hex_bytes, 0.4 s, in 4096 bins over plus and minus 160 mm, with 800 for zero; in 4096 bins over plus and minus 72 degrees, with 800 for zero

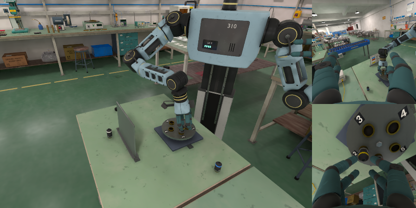R 147 501 655, 26 96 -6, 22 0 98, 27, tips 19 -21 131, 19 22 131, -19 19 130, -19 -20 130. L 452 120 514, -100 7 -2, -1 16 99, 112, tips 19 66 131, 19 -66 131, -19 -66 131, -19 66 131. Base. Camera 596, 1 51 86, 100 -2 0

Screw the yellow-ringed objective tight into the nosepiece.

83B89B7EF68D8052D2BFF8007ED7FF80080080080080C801800800800800800800800800800000800800800800800800800800800800800800800800800
